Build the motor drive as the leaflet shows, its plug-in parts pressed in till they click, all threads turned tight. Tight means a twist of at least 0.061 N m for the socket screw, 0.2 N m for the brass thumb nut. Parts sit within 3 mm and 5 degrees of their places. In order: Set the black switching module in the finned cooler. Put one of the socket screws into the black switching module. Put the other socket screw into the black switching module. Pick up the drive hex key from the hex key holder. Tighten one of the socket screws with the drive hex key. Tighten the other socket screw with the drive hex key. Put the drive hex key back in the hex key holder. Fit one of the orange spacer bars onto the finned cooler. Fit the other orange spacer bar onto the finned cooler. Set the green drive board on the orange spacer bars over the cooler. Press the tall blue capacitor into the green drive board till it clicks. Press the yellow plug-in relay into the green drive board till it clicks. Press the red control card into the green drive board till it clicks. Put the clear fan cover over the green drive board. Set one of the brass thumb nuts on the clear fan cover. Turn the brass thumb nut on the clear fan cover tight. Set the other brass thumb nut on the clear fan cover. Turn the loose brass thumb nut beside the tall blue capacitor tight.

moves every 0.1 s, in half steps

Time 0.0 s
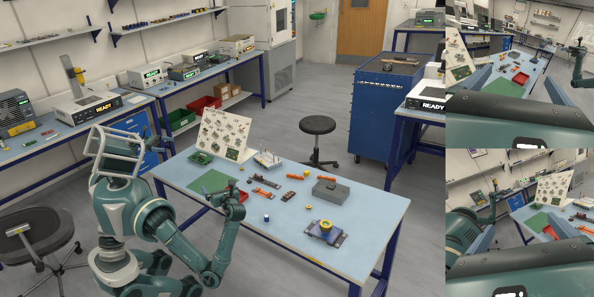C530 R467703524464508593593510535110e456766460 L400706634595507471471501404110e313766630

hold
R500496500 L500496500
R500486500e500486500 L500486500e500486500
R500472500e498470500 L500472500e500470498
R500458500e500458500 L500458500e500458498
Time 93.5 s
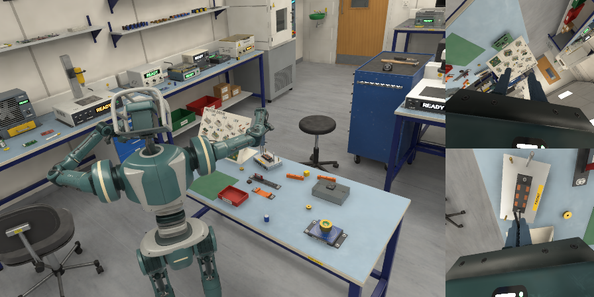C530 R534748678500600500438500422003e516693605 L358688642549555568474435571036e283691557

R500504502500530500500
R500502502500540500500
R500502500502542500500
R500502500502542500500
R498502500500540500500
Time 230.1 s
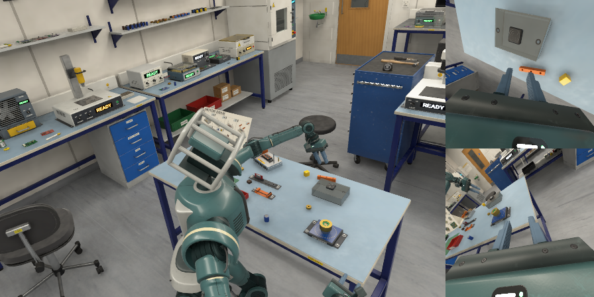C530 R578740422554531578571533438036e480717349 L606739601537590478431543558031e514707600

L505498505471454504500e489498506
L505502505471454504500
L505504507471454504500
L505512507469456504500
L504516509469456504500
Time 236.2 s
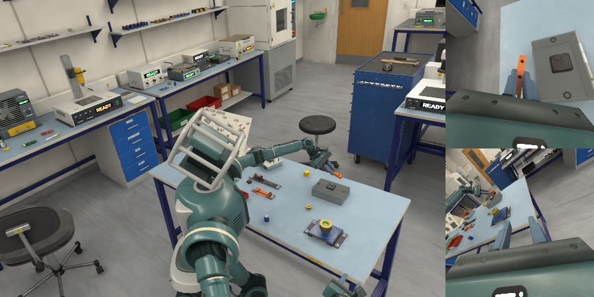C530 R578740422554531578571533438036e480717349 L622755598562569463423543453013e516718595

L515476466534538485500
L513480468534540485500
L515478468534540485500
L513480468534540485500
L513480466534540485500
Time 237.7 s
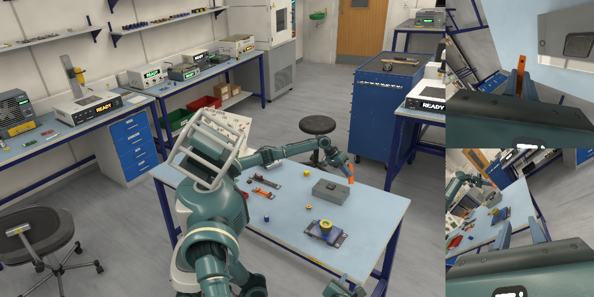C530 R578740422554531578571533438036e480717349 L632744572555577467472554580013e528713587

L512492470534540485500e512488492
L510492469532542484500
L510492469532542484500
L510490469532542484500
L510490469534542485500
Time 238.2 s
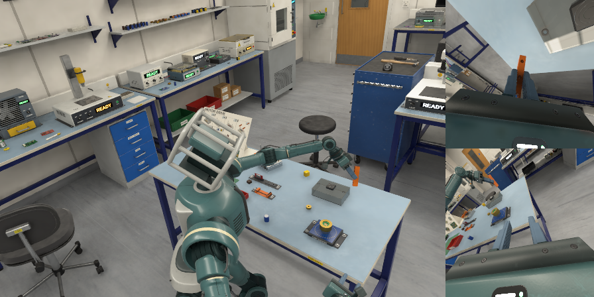C530 R578740422554531578571533438036e480717349 L635742565554578470508531595013e531711584

L510490469534542485500
L512490470532542484500
L512488470532540484500
L510488469532540484500
L510486469534542485500
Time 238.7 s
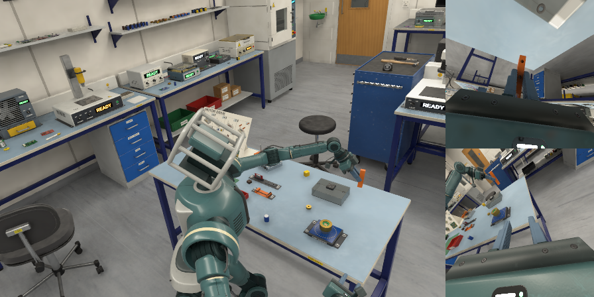C530 R578740422554531578571533438036e480717349 L638739556555579474548495588013e534710581

L510488471534542485500
L508488469534542485500
L510486469532540484500
L510484469533540486500
L508486469533540486500
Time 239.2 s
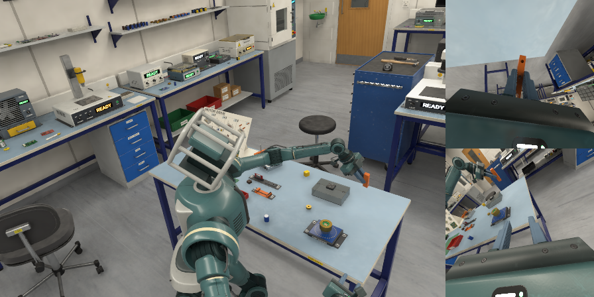C530 R578740422554531578571533438036e480717349 L640735549557579477573464558013e538708577

L508486469534542485500
L508488471534542485500
L508488469534540485500
L508488469534540485500e512484490
L508490469536540485500
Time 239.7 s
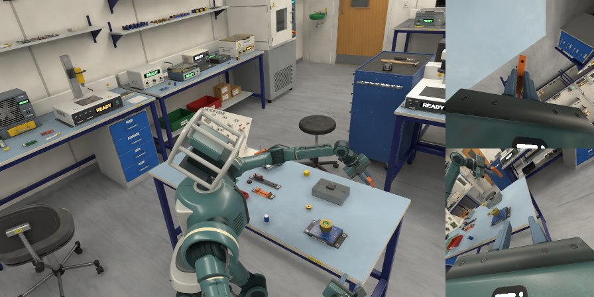C530 R578740422554531578571533438036e480717349 L642732541559578480580444519013e540705574

L508488471535540487500
L506492469535540487500
L506492471536540485500
L506494469534540485500
L506496471535538487500
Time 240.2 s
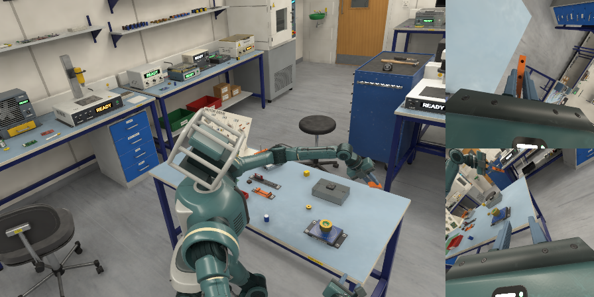C530 R578740422554531578571533438036e480717349 L644730534563576484570435470013e542703571

L506500469535538487500
L506500469538538485500
L506500469536538485500
L505502468538538485500
L504504470538538485500
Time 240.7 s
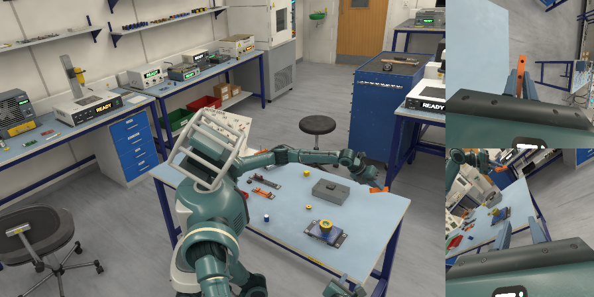C530 R578740422554531578571533438036e480717349 L646730525567573486545445430013e544702568

L504502470538538485500
L502502470537536487500
L503502468538536485500
L503502468540536486500
L504502472537534487500
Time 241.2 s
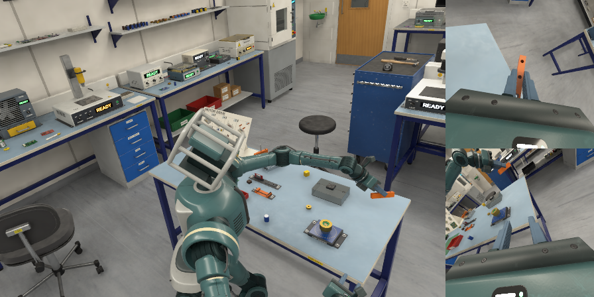C530 R578740422554531578571533438036e480717349 L647731517572568488508475404013e545701565

L501502474533530488500
L501504478526524491500
L502502482520520492500
L502500488515514495500
L500500492509508496500
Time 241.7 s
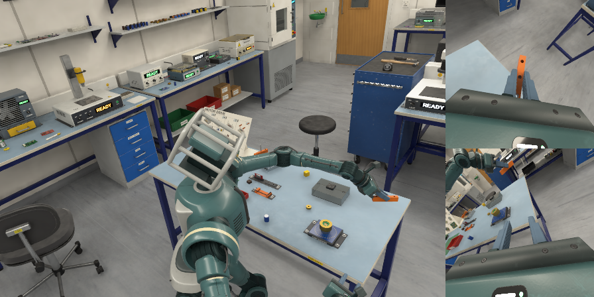C530 R578740422554531578571533438036e480717349 L648731512575565488487496401013e547700563

L499500496504504499500
hold
L502500500500500500500
L500500500
hold
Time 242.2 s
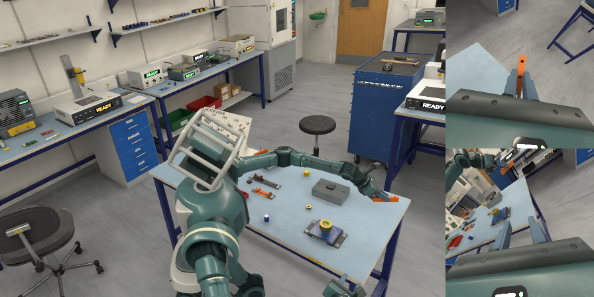C530 R578740422554531578571533438036e480717349 L648731511575565488485500401013e547700563

B499500501
B495503510
B487508526
B478513543
B470517557
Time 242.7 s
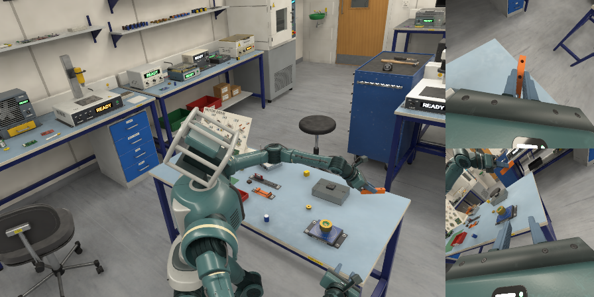C530 R577740437547531583576533444036e484717354 L638731531576565495493500400013e536700572

B465519565
B464519567
B467517563
B473514553
B481511537
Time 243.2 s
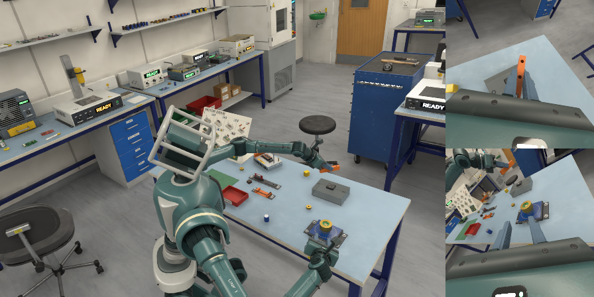C530 R567739471529531590586533461036e494717372 L608731576576565510514499401013e497700597

B490506519
B497504509
B499507513
B498515526
B496524539
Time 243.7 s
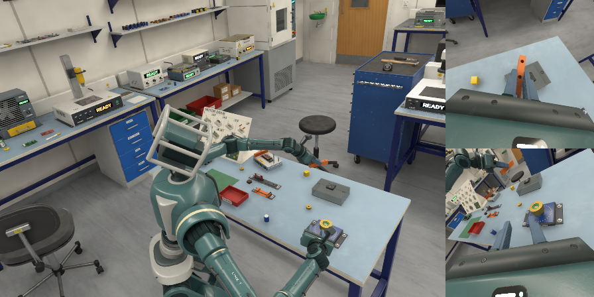C530 R565740483523531592589533467036e498717380 L598731591574565516521500402013e485700604

B494530548
B493533553
B493533555
B493533554
B493530550
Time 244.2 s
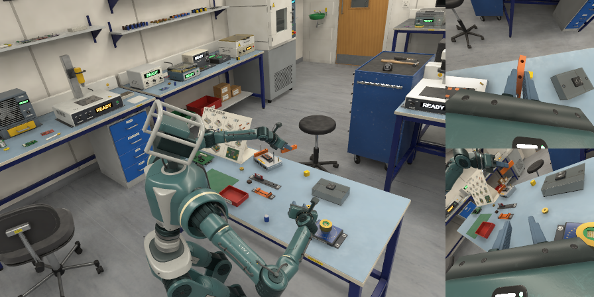C530 R556740523505531595593533484036e510717409 L569731635570565529539500408013e455700627

B494525542
B496518531
B498511519
hold
hold
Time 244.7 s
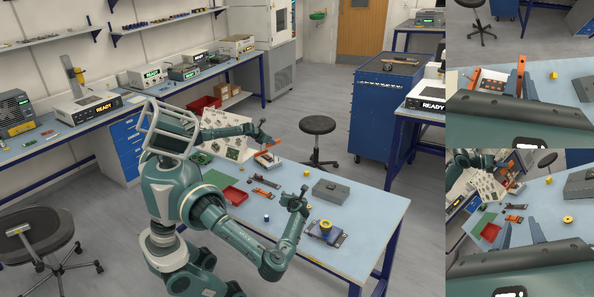C530 R548739543496531595594533493036e514717425 L549731656567565536547499412013e437700636

hold
hold
hold
hold
hold
L491512484
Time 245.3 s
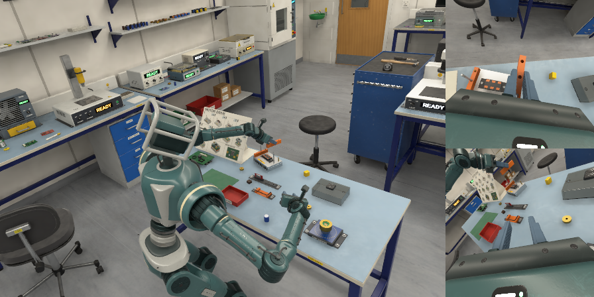C530 R548740543496531595594533493036e514717425 L550731655567565536547500412013e438700636

L484526468
L478538457
L477538452
L481530461
L487520475
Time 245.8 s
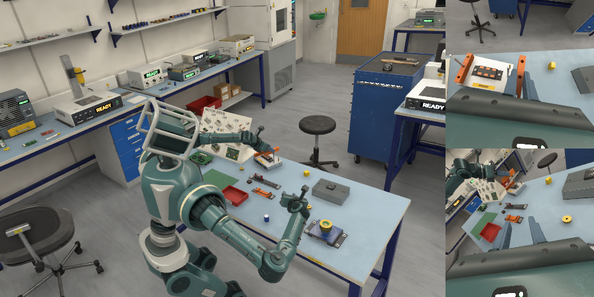C530 R548740543496531595594533493036e514717425 L545739645567565536548500412013e434705638

hold
L499504496
hold
hold
L500500500502500500500
hold
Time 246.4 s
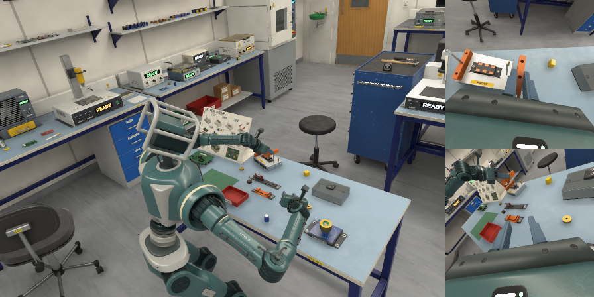C530 R548740543496531595594533493036e514717425 L544741644567565536547500412013e434705638

hold
hold
L508500520
L516500542
L522498553
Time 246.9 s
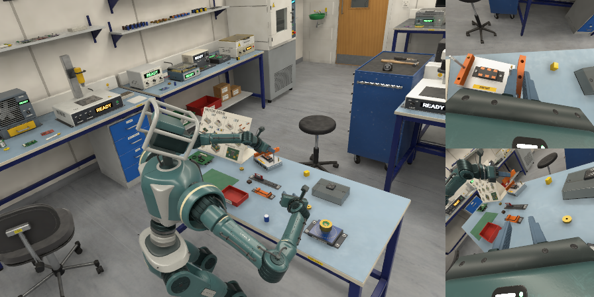C530 R548740543496531595594533493036e514717425 L546741648567565537547501412013e435705637

L522498553
L515504538
L506514520
L501518506
L500518502
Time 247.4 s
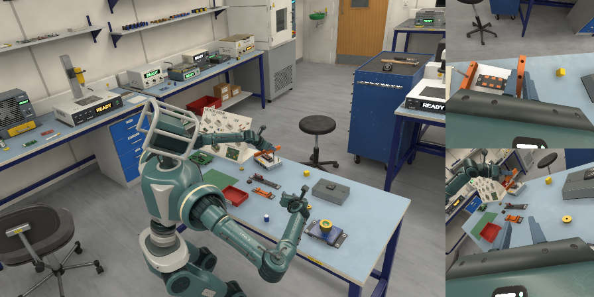C530 R548740543496531595594533493036e514717425 L549743656567564537547500412013e437705636

hold
hold
L500500500
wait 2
L500516500
L500534500
L498548500
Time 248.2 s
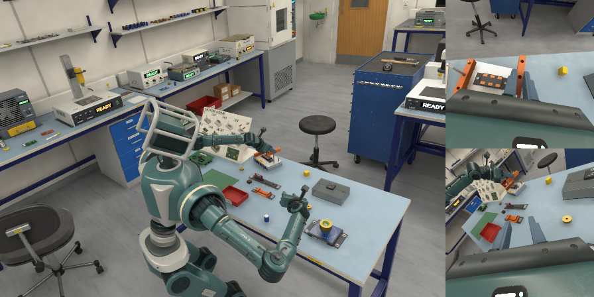C530 R548740543496531595594533493036e514717425 L549747656567565537548500412013e437708635

L498550500
L500552500
L500550500
L500542500
L498532500
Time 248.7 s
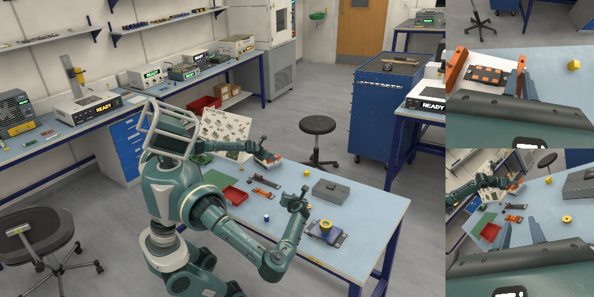C530 R548740543496531595594533493036e514717425 L549759656567565537547501412013e438713633

L500522500
L500516500
L500510500
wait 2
L500502500
L500504500
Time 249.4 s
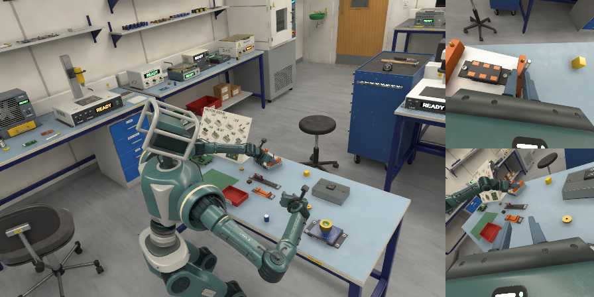C530 R548740543496531595594533493036e514717425 L549764656567564537547501412013e438715632

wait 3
L500502500
L500500500498500500510
L500500500498500500507
hold
hold
L498496500
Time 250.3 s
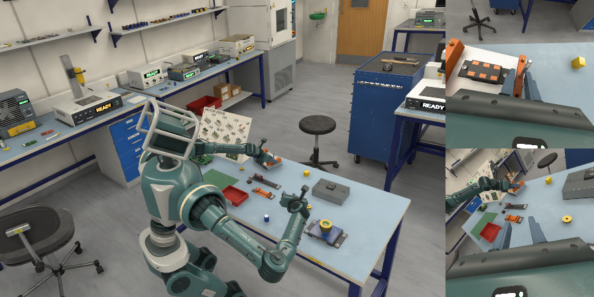C530 R548740543496531595594533493036e514717425 L549764656567565536548500412020e438715632

L493484496
L487468493
L482458490
L480456490
L483462492
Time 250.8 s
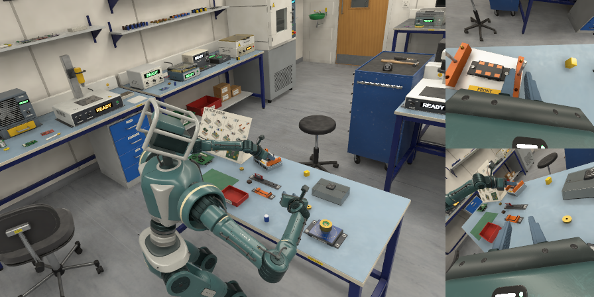C530 R548739543496531595594533493036e514717425 L546757654567564536547500412020e434712636

L489474494
L495488497
hold
hold
hold
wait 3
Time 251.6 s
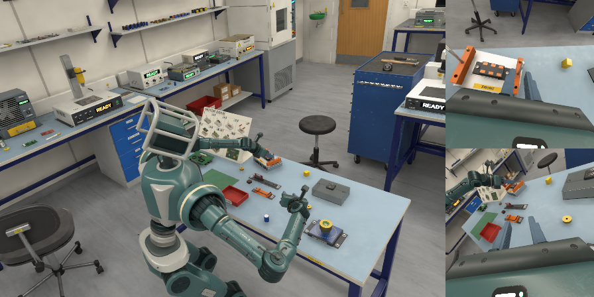C530 R548740543496531595594533493036e514717425 L544752653567565536547500412020e432711637

L473500503502492498500
L444498505502484498505
L412498508502474498500
L394496509503468496503
L383498511505464495500
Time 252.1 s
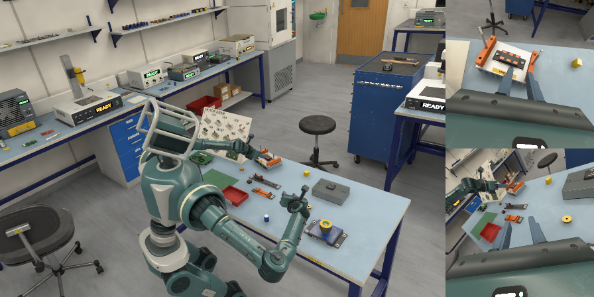C530 R548740543496531595594533493036e514717425 L528752655561563548561500421028e420712642

L381498510505462497503
L380498510505462497500
L382496508503464496500e436492511
L394498509503468496500
L411498508502472498503
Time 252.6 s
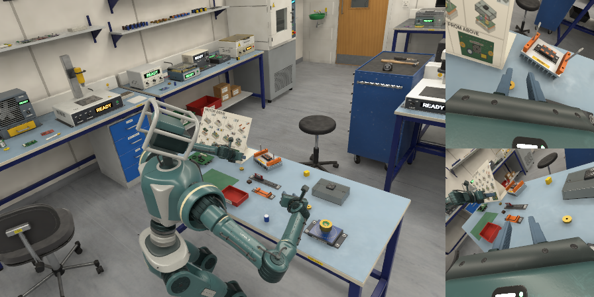C530 R548740543496531595594533493036e514717425 L498751657546558567583500444031e403711645

L434500505502478500500
L456500503502486500500
L479502502
L494502501500498500500
hold
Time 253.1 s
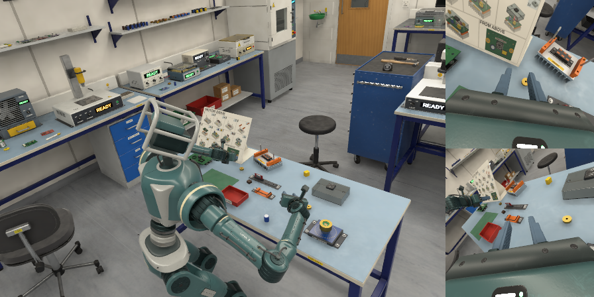C530 R548740543496531595594533493036e514717425 L488751657538557573588500453034e397711645

hold
hold
L500498500
R500490500e500490500 L500490500e500490500
R500476500e500474500 L500476500e500474500
R500458500e500460500 L500458500e500458500
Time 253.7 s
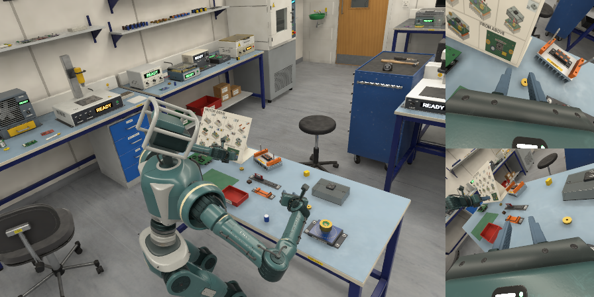C530 R548737543496531595594533493036e514715425 L488749657538557572588500453034e397709645

R500448500e500452500 L500448500e500452500
R500444500e500450498 L500444500e500450500
R500448500e500450498 L500450500e500452500
R500454500e500454500 L500454500e500454500
R500458500e500456500 L500458500e500456500
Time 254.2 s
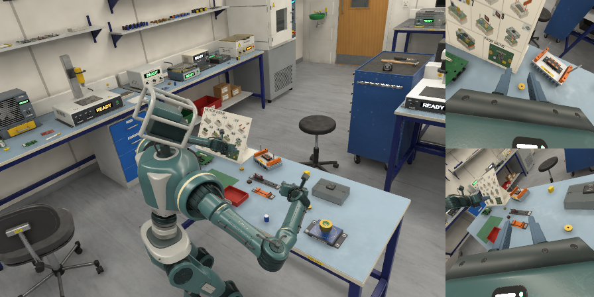C530 R548725543496531595594533493036e514702425 L488736657538557572588500453034e397696645

R500468500e500462502 L500468500e500460500
R500484500e498478502 L500484500e500476500
hold
hold
hold
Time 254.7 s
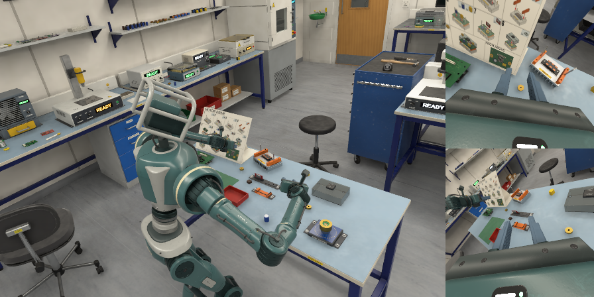C530 R548720543496531595594533493036e514697425 L488731657538557572588500453034e398691645

hold
L481506514500502500500
L457516528500504500500
L432526543500508500500
L420530551500510500500
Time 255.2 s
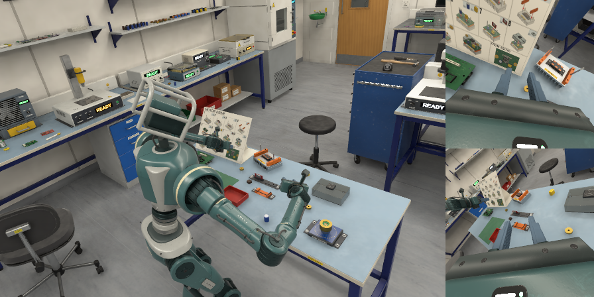C530 R548719543496531595594533493036e514697425 L480734662540557571587500451034e388688645

L413532557500510500500
L411534557500510500500
L411534557500510500500
L411534557500510500500
L411534557500510500500
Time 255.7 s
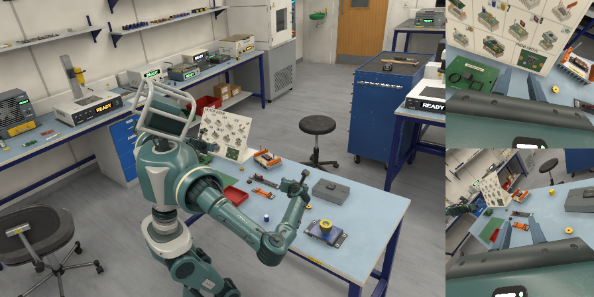C530 R548719543496531595594533493036e514697425 L459742676546557568583500444034e364678640

L411534557500510500500
L411534555500510500500
L413534556498510500500
L422530549498510500500
L434526542500508500500
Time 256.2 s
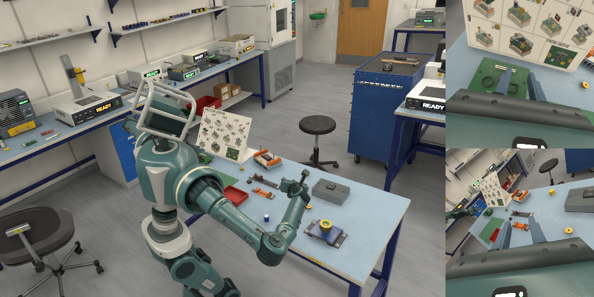C530 R548719543496531595594533493036e514697425 L434751692553557563577500436034e355670635

L453518529500506502500
L470512518
L486506509500502500500
hold
hold
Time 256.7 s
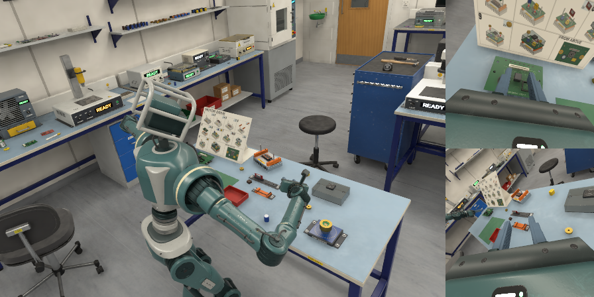C530 R548719543496531595594533493036e514697425 L427754696555557561574500433034e354669634

hold
hold
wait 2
L505514503
L511528508
L514536511
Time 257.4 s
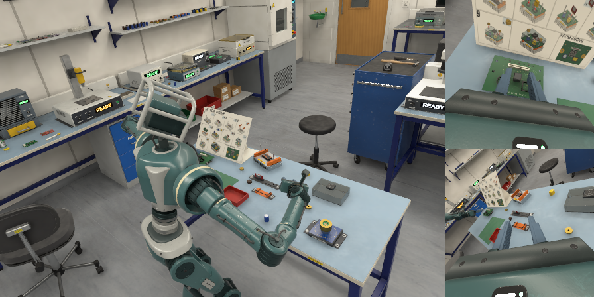C530 R548719543496531595594533493036e514697425 L428757697555557561574500433034e355671635

L512534511502502498500
L510532510
L510530510
L508524510
L507518507
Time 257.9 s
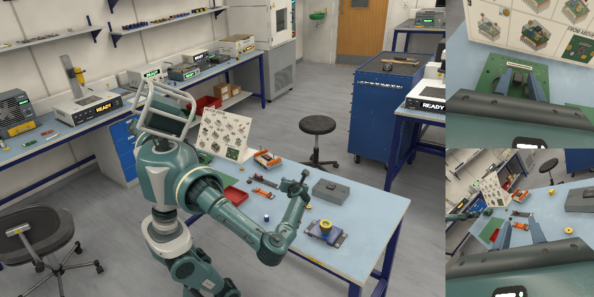C530 R548719543496531595594533493036e514697425 L431765700556556561574500433034e361677638

hold
hold
hold
L500500500500500500466
hold
